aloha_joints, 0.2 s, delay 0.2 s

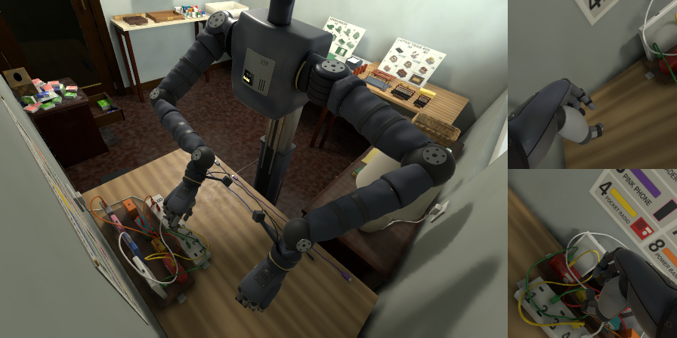R joints 53 7 -88 89 4 -69 74, 526 115 163, 24 5 -97, 92 32 24, 11, tips 18 28 107, 18 66 108, 6 43 74, -10 40 66, -21 39 60. L joints 82 76 -110 102 53 -33 47, 522 413 201, -1 0 -100, -100 2 1, 15, tips 15 -25 124, 15 -69 126, 6 -43 74, -10 -40 66, -21 -39 59. Torso joints 886. Base. Camera 708 497 856, -56 -42 -72, -69 71 12
[1.429, 1.332, -1.912, 1.778, 0.923, -0.583, 0.814, 0.16, 0.015, -0.025, 0.124, 0.015, -0.069, 0.126, 0.006, -0.043, 0.074, -0.010, -0.040, 0.066, -0.021, -0.039, 0.059, 0.918, 0.126, -1.536, 1.559, 0.064, -1.201, 1.293, 0.12, 0.018, 0.028, 0.107, 0.018, 0.066, 0.108, 0.006, 0.043, 0.074, -0.010, 0.040, 0.066, -0.021, 0.039, 0.060, 0.886, 0.000, 0.000, 0.000]

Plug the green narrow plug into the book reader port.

[1.430, 1.335, -1.913, 1.778, 0.926, -0.582, 0.811, 0.16, 0.015, -0.025, 0.124, 0.015, -0.069, 0.126, 0.006, -0.044, 0.074, -0.010, -0.040, 0.066, -0.022, -0.040, 0.059, 1.004, 0.047, -1.630, 1.416, 0.153, -1.015, 1.066, 0.12, 0.018, 0.028, 0.107, 0.018, 0.066, 0.108, 0.006, 0.043, 0.074, -0.010, 0.040, 0.066, -0.021, 0.039, 0.060, 0.886, 0.000, 0.000, 0.000]
